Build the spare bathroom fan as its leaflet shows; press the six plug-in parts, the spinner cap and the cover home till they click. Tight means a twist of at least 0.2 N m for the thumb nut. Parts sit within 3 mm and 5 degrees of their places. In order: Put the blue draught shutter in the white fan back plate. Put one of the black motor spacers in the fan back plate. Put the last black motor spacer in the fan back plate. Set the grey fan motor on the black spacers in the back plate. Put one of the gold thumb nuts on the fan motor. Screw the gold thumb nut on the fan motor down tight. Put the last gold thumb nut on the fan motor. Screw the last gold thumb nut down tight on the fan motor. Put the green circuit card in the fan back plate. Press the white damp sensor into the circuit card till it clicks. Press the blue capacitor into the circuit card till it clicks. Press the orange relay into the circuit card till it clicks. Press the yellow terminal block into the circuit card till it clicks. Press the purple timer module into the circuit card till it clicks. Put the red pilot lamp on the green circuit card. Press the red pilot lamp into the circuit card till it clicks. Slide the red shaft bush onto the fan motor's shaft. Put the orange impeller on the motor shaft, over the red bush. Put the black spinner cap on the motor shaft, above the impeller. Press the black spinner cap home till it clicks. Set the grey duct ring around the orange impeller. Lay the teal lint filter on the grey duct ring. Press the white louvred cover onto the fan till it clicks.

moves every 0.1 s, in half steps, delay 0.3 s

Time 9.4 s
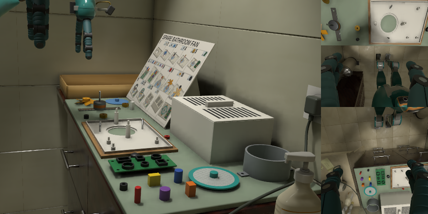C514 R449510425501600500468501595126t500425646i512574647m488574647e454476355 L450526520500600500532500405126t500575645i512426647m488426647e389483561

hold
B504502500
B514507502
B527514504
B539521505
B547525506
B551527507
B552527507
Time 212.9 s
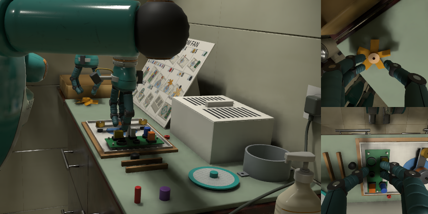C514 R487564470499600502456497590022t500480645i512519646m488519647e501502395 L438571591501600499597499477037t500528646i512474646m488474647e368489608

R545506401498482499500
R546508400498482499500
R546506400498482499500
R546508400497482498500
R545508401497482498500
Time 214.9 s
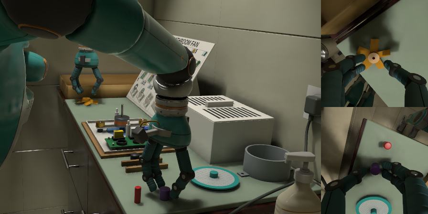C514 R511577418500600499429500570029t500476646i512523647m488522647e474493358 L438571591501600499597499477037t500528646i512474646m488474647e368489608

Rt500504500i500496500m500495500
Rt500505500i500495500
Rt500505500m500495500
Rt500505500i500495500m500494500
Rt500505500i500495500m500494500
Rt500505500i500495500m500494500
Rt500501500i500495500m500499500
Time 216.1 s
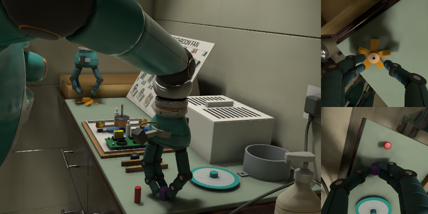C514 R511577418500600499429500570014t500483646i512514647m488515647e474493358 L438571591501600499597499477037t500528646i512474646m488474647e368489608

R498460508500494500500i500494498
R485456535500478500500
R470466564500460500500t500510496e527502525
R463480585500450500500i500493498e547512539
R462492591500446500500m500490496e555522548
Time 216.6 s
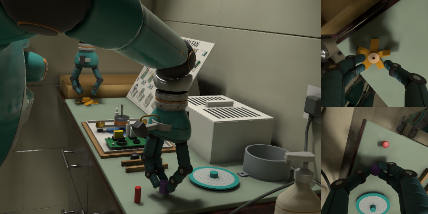C514 R510571419500600499426500567012t500485645i512514646m488514647e474492358 L438571591501600499597499477037t500528646i512474646m488474647e368489608

R457500591499444502500t500511496i500493497e559530557
R460494590500446500500e557524565
R459498592502444501500e557524574
R458502593501444503500i500493497e557528581
R459498592500444500500e552524590
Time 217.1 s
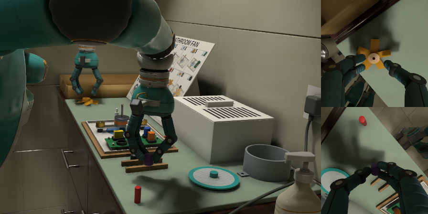C514 R499567444501600499402501521011t500485645i512513646m488514647e488497372 L438570591501600500597499477037t500528646i512474646m488474647e368488608

R460496590501446498500
R462498586502448501500
R463502580502452501500
R473510558500466500500
R484516532500480500500
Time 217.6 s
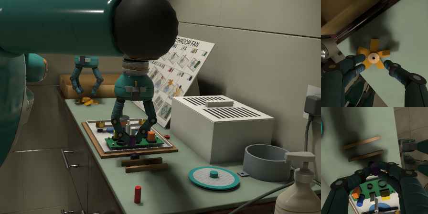C514 R489567466501600499403501475011t500485645i512513646m488514647e501503396 L438571591501600499597499477037t500528646i512474646m488474647e368489608

R493512512502492501500 L500500500
hold
hold
R500500500500500500500
hold
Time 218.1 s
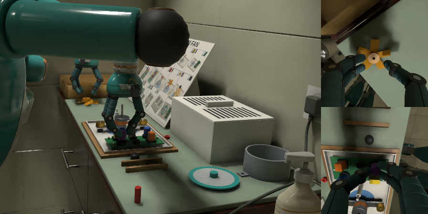C514 R484569477500600499411500454011t500485645i512513646m488514647e504506405 L438571591501600499597499477037t500528646i512474646m488474647e368489608

R501502498502500501500
R501504498502500504500
R501508498
R500508500
R500506500
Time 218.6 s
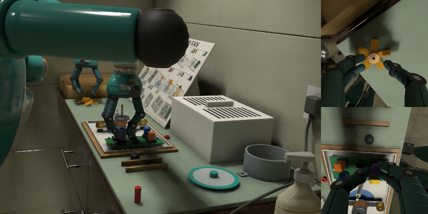C514 R484570477499600500411499454011t500485645i512513646m488514647e504507404 L438571591501600499597499477037t500528646i512474646m488474647e368489608

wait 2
R500502500
R500504500
R500508500
R500510500t500513495i500492498m500489496
R500512500
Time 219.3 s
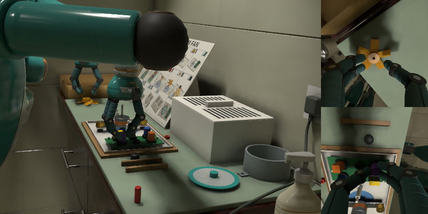C514 R484571477499600500411499454011t500485645i512513646m488514647e504508404 L438571591501600499597499477037t500528646i512474646m488474647e368489608

R500514500
R500516500i500492497
R498518499
R498518499
hold
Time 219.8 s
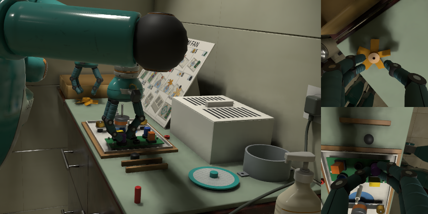C514 R484572477499600501411499454011t500486645i512513646m488513647e504508404 L438571591501600499597499477037t500528646i512474646m488474647e368489608

R500512500
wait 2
R498508499t500506498i500496499m500494499
R498504499t500501500i500499500m500499500
R500502500t500498500i500502500m500501500
R500504500t500497500i500503500m500503500
Rt500497500i500504500m500504500 L500500500
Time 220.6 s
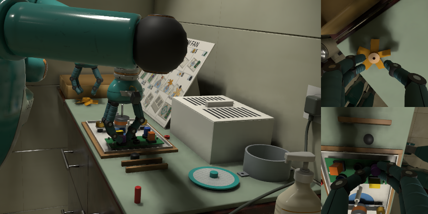C514 R484573477499600500411499454012t500485646i512513646m488514647e504509404 L438571591501600499597499477037t500528646i512474646m488474647e368489608

R500500500t500495500i500506500m500506500
R501480498i500507501m500507501
R502460492i500504500m500504500
R508458466500502500500m500501500
R515468435500506500500e478464425
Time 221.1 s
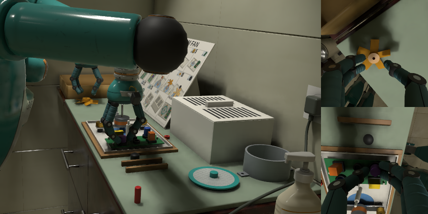C514 R484570477499600501411499454024t500479646i512520646m488520647e504508404 L438571591501600499597499477037t500528646i512474646m488474647e368489608

R520484412500508500500
R523498405498510499500
R521508404498510499500
R522506406498508499500
R522506406500508500500
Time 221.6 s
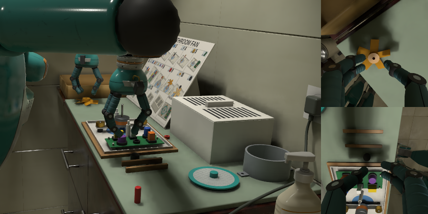C514 R488565459499600500409499459025t500478645i512521646m488521647e497500385 L438571591501600499597499477037t500528646i512474646m488474647e368489608

R523506405500508500500
R524506403498510499500
R522506406498510499500
R522506409498508499500
R521506415498508499500
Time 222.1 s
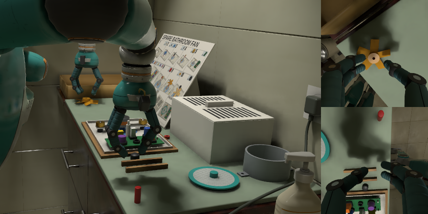C514 R494566434499600500406500467025t500478645i512521646m488521647e479493362 L438571591501600499597499477037t500528646i512474646m488474647e368489608

R516506433498506499500
R510504455500504500500
R504502477
hold
R500500500
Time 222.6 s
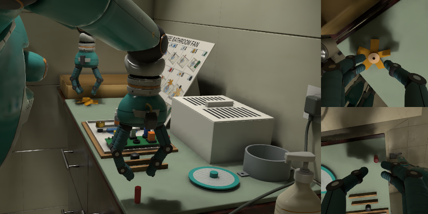C514 R499568413500600500404500473025t500478645i512521646m488521647e464485353 L438571591501600499597499477037t500528646i512474646m488474647e368489608

hold
R502502501t500504500i500497501m500496500
R502514501t500503499i500499500m500498499
R501528498498500499500t500507498i500496499m500495499
R501532498t500501500i500499500m500499500
R500528500t500505499i500496499m500496499
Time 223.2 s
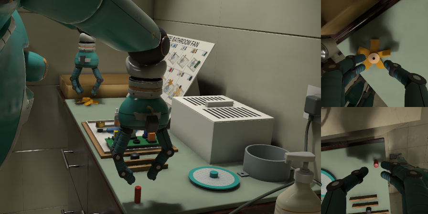C514 R499569413500600500404500473021t500481645i512520647m488519646e464485353 L438571591501600499597499477037t500528646i512474646m488474647e368489608

R500518500t500498501i500499501m500500501
Rt500502500i500498500m500498500
R500500500t500498501i500500501m500501501
hold
Rt500503500i500497500m500497500
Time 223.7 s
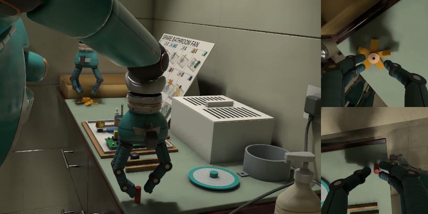C514 R499575413500600499404500473016t500483645i512517647m488516647e466487353 L438571591501600499597499477037t500528646i512474646m488474647e368489608

Rt500504500i500495500m500495500
Ri500495500
Rt500504500i500495500m500495500
Rt500504500i500495500m500495500
Rt500504500i500495500m500495500
Rt500502500i500495500m500495500
Ri500499499m500499499
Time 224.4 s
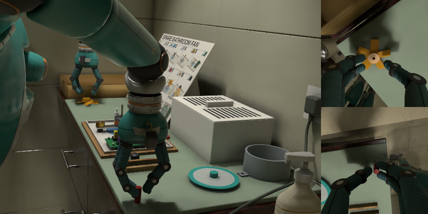C514 R499575413500600499404500473006t500488645i512511647m488511647e466487353 L438571591501600499597499477037t500528646i512474646m488474647e368489608

Rt500504498i500497498m500497498
Rt500506497i500497498m500496498
R500496500i500496498
R499478502t500504499
R498458511500498500500t500503499i500497499m500497499
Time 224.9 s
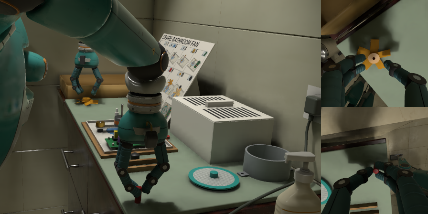C514 R499575413500600499404500473002t500490645i512509646m488508646e466487353 L438571591501600499597499477037t500528646i512474646m488474647e368489608

R497456542500490500500
R495466578500480500500m500498499
R493482597499474502500e577534547
R492494602499472502500e586536563
R493498604500472500500
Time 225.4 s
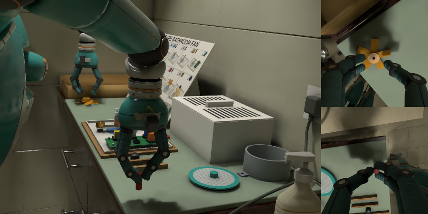C514 R498567419501600499405500468001t500490645i512509646m488508646e470488356 L438571591501600499597499477037t500528646i512474646m488474647e368489608

R490498605502474501500
R491498603502474501500
R491498603500472500500
R491498603501472498500
R491498603501472498500e547516603
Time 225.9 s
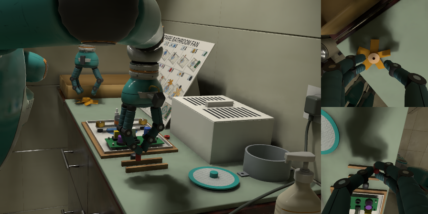C514 R496565446500600499416499445001t500491645i512509646m488508646e491499376 L438571591501600499597499477037t500528646i512474646m488474647e368489608

R491498599502474501500
R491500592502476501500
R494510566501482498500
R497518537501490498500
R498512515
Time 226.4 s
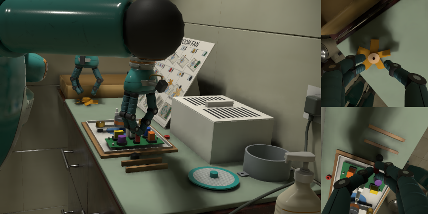C514 R494564474500600499432499426001t500491645i512509646m488508646e503504402 L438571591501600499597499477037t500528646i512474646m488474647e368489608

hold
hold
hold
R502504501499500506500
R502506501497500510500
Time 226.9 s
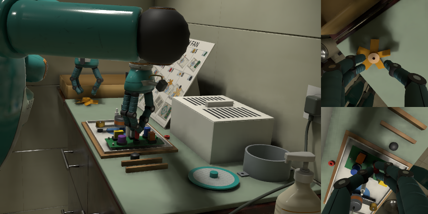C514 R493567481501600499438500422001t500491645i512509646m488508646e504506408 L438571591501600499597499477037t500528646i512474646m488474647e368489608

R500506500498500508500
R500506500
R500508500
R500510500
R500510500
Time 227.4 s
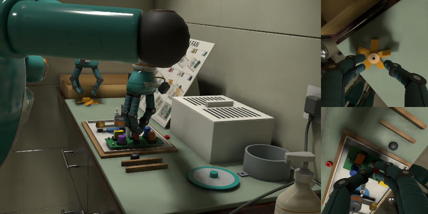C514 R493568481496600498438496422001t500491645i512509646m488508646e504507408 L438571591501600499597499477037t500528646i512474646m488474647e368489608

R500508500
hold
hold
Rt500502499i500498499m500498499
Rt500498500i500501500m500502500
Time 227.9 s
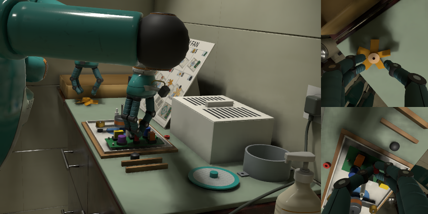C514 R493570481496600498438496422000t500491645i512509646m488508646e504508408 L438571591501600499597499477037t500528646i512474646m488474647e368489608

Rt500494500i500505500m500506500
Rt500493500i500507500m500507500
Rt500494501i500507501m500507501
Rt500497501i500506501m500506501
Ri500502500m500503500
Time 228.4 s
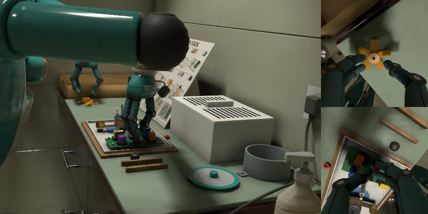C514 R493570481496600498438496422011t500485645i512513646m488513646e504508408 L438571591501600499597499477037t500528646i512474646m488474647e368489608

R500500500m500501500
Ri500499500m500499500
Ri500499500
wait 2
R499482497
R496468495499500497500
R485474487501500494500
R478490478502500492500
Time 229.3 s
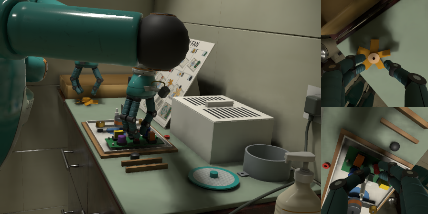C514 R493569481496600498438496422015t500483646i512515647m488515647e504508408 L438571591501600499597499477037t500528646i512474646m488474647e368489608

R484498484
R494500494501500498500
hold
hold
R500502500
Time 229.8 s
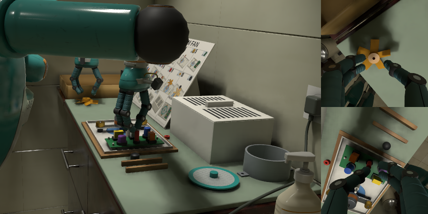C514 R490565478501600499438500422015t500483646i512515647m488515647e504505405 L438571591501600499597499477037t500528646i512474646m488474647e368489608

R500504500
R500508500
R500510500
R498512499
R499514497
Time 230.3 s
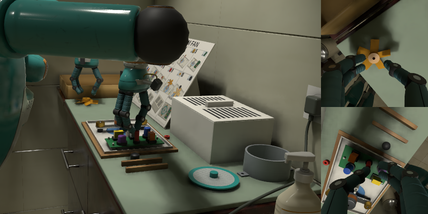C514 R490566478501600500438500422015t500484645i512515647m488515647e504506405 L438571591501600499597499477037t500528646i512474646m488474647e368489608

R499518497
R498522496
R498524496
Rt500497502
R501500498500500500500
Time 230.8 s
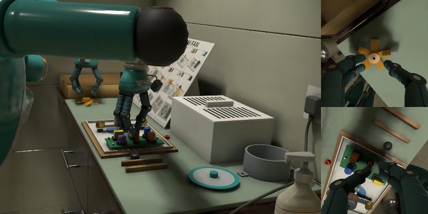C514 R491567478502600501438502422013t500486644i512515647m488515647e504506404 L438571591501600499597499477037t500528646i512474646m488474647e368489608

Rt500495503
Rt500495503
Rt500499501
hold
Rt500499500
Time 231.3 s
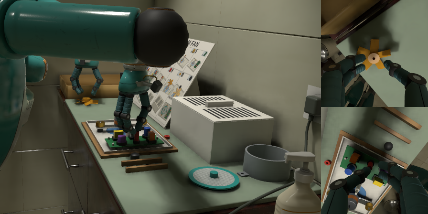C514 R491567478502600501438502422015t500483646i512515647m488515647e504506404 L438571591501600499597499477037t500528646i512474646m488474647e368489608

R500496500 L500502500
R500486500
R500480500
R500482500t500501499
R501486503
hold
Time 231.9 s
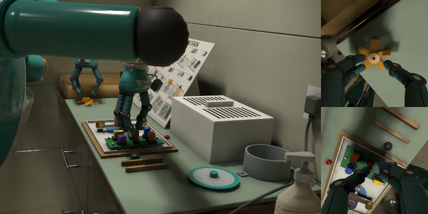C514 R491565478502600501438502422016t500483646i512515647m488515647e504505404 L438571591501600499597499477037t500528646i512474646m488474647e368489608

hold
hold
Rt500497502i500503501m500503501
Rt500483505i500517504m500517504
Rt500465506i500538505m500538505
Rt500450500i500549500m500549500
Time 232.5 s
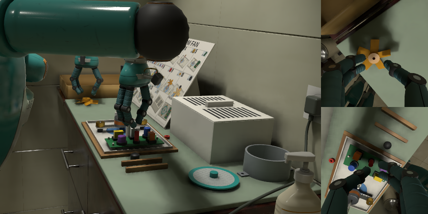C514 R491562478502600501438502422018t500482646i512517647m488517647e504504404 L438571591501600499597499477037t500528646i512474646m488474647e368489608

Rt500459496i500542496m500542496
Rt500472494i500527494m500527494
hold
hold
hold
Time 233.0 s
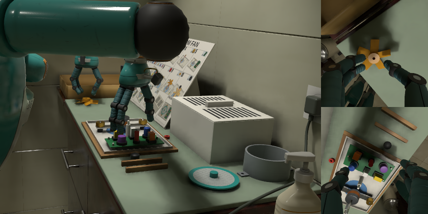C514 R491563479502600501438502422126t500428647i512571648m488571648e504504404 L438571591501600499597499477037t500528646i512474646m488474647e368489608

R505494507499514502500t500508500i500491500m500491500
R509486517498530503500t500512500i500488500m500488500
R515478527498544503500i500488500m500488500
R518476533499556506500t500509499i500489500m500489500
R519480539499562506500t500507500i500489500m500489500
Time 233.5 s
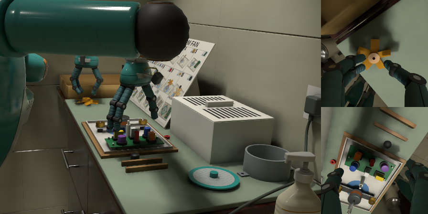C514 R492560481501600500427500432113t500434646i512564647m488564647e504503406 L438571591501600499597499477037t500528646i512474646m488474647e368489608

R519486539499564506500t500506500i500488500m500489500
R520494537500564507500t500506500i500489500m500489500e502494529
R520502537501562505500t500507499i500489496m500489496
R520510537501562505500t500507499i500490493m500489493
R520516537501564505500t500508500i500494496m500494496
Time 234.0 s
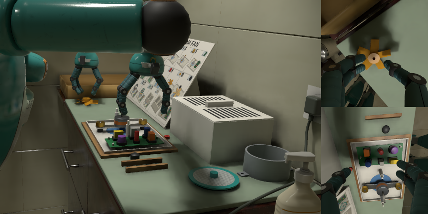C514 R496557490495600501403495477089t500443646i512549647m488550647e505502415 L438571591501600499597499477037t500528646i512474646m488474647e368489608

R520522537501564505500t500509497i500497496m500497496
R519524534502564504500t500509494
R518526536504564505500t500499500i500497498m500497498
R518526536505564503500t500503502i500496499m500496499e499512518
R518526536505564503500t500503498i500501500m500500501e499510518
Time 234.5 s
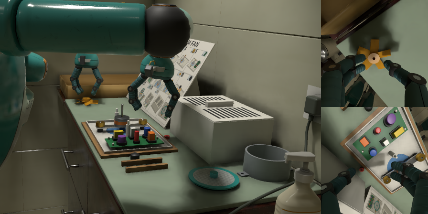C514 R502561500492600506407491535066t500456643i512539640m488539640e505505422 L438571591501600499597499477037t500528646i512474646m488474647e368489608

R518524536505562503500t500507497i500499500m500499500
R518526536505560503500t500506497i500498500m500498500
R518524533506558501500t500500497i500502500m500502500
R513518526504546500500
R509512517503532499500
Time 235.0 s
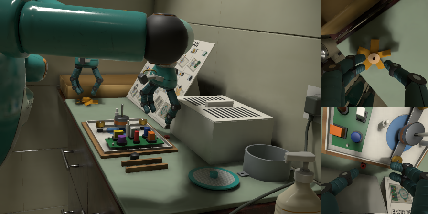C514 R507569511496599515446485583057t500462641i512536640m488536640e505509427 L438571591501600499597499477037t500528646i512474646m488474647e368489608

R504506509503516499500
hold
hold
hold
R500514500
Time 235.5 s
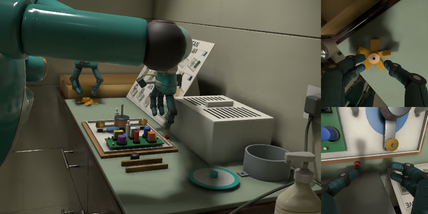C514 R509571514499598518464483592062t500460639i512539640m488539640e504512429 L438571591501600499597499477037t500528646i512474646m488474647e368489608

R499526502
R498532503
R498528503
R499518502
hold
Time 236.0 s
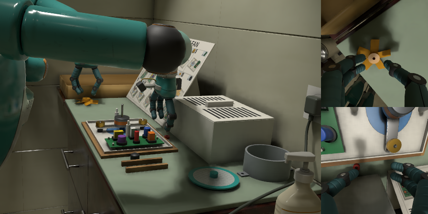C514 R509576514499598518464483592062t500460639i512539640m488539640e504514429 L438571591501600499597499477037t500528646i512474646m488474647e368489608

hold
Rt500499501
R501504498500500504500
R502502497499498506500
R503504495498498508500
R505504491t500498501
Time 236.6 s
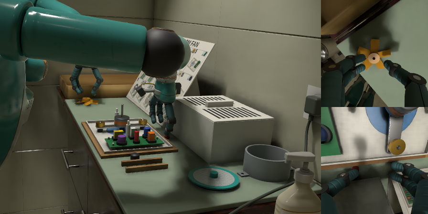C514 R509577515499598517464484592062t500461638i512539640m488539640e504515430 L438571591501600499597499477037t500528646i512474646m488474647e368489608

R508504486t500497501
R512504479499500502500
R511504476t500496501
R511504476t500496501
R510498478t500499500
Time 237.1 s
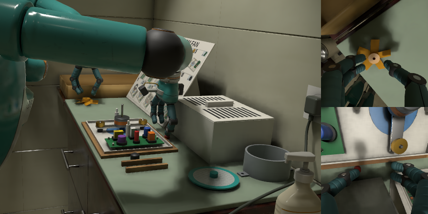C514 R510577512495599516463483592060t500462639i512539640m488539640e504515429 L438571591501600499597499477037t500528646i512474646m488474647e368489608

R508500479t500501500
R507504481
R505504487
Rt500501499
hold
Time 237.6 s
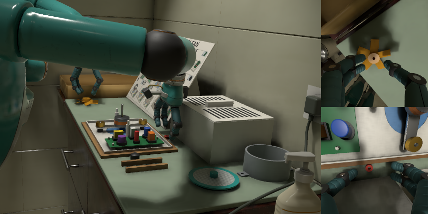C514 R513578506494599516464483592063t500459640i512539640m488539640e504516423 L438571591501600499597499477037t500528646i512474646m488474647e368489608

R500500500
hold
R500498500t500497504i500504506m500504505
R500484500t500487507i500513507m500512506
R501470503t500481506i500520506m500516505
R493474517497500498500t500477504i500520503m500522503
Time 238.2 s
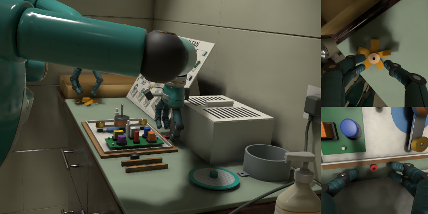C514 R513578505494599516464483592064t500460639i512540641m488540641e504516422 L438571591501600499597499477037t500528646i512474646m488474647e368489608

R485486535495500497500t500477501i500522500m500524501
R477496556493500496500i500515500
R472500565491502495500t500491499i500510499m500510499
R473504563491502495500m500503500
R478508550494500494500
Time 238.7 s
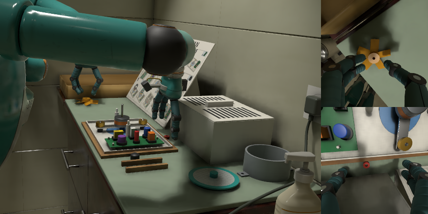C514 R509573514497599512463488592126t500427646i512572647m488572647e504513430 L438571591501600499597499477037t500528646i512474646m488474647e368489608

R488514530t500499500
R496516511498500499500
R500512500
hold
R500500500
